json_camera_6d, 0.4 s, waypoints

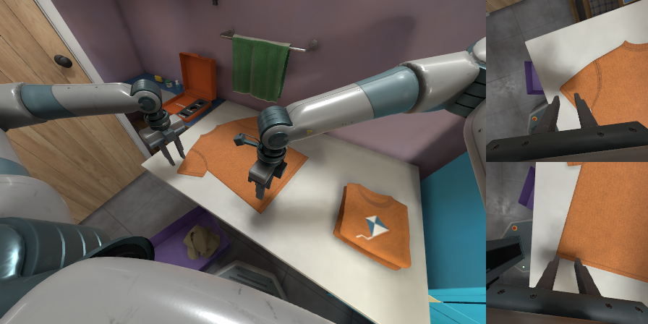R 68 95 538, 0 64 77, 56 -64 53, 38. L -260 -13 641, 0 64 77, 67 -57 47, 37. Base. Head 18 50. Camera 569, 0 -64 -77
{"right": {"position": [0.068, 0.095, 0.538], "rotation": [-0.832, -0.426, 0.356, 0.555, -0.639, 0.532], "gripper": 0.038}, "left": {"position": [-0.260, -0.013, 0.641], "rotation": [-0.743, -0.515, 0.427, 0.669, -0.573, 0.473], "gripper": 0.037}, "base": [0.000, 0.000, 0.000], "head": [0.312, 0.874]}

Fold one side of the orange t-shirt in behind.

{"right": {"position": [0.063, 0.112, 0.545], "rotation": [-0.742, -0.514, 0.431, 0.671, -0.569, 0.476], "gripper": 0.035}, "left": {"position": [-0.261, -0.009, 0.645], "rotation": [-0.747, -0.511, 0.425, 0.664, -0.576, 0.476], "gripper": 0.037}, "base": [0.000, 0.000, 0.000], "head": [0.325, 0.873]}
